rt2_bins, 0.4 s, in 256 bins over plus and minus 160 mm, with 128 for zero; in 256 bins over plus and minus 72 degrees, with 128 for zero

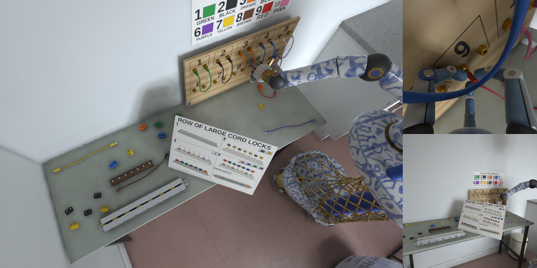R 634 451 139, 80 -9 -59, -57 -41 -71, 17, tips 0 -15 130, 15 8 133, -15 9 133. Base. Camera -21 986 1016, 38 -16 -91, -29 -96 4

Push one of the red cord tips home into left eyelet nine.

0 126 128 126 131 107 137 216 128 127 129 127 128 128 128 128 128 128 128 128
